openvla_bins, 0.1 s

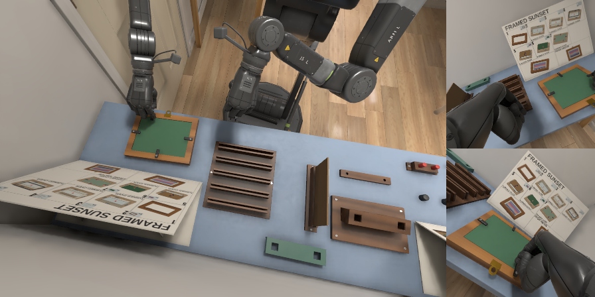R -239 -113 720, -2 53 85, -13 84 -53, 0, tips 21 44 80, 17 48 125, 6 44 74, -10 40 66, -22 39 60. L 9 -118 630, -31 29 90, 14 -93 35, 0, tips 21 -44 80, 17 -48 124, 6 -44 74, -10 -40 67, -23 -39 60. Base. Camera 1446, 1 -35 -94

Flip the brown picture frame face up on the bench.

122 126 127 132 136 124 0 128 128 128 128 128 128 128 128 128 128 128 128 128 128 128 119 129 136 128 128 128 0 128 128 128 128 128 128 128 128 128 128 128 128 128 128 128 128 128 128
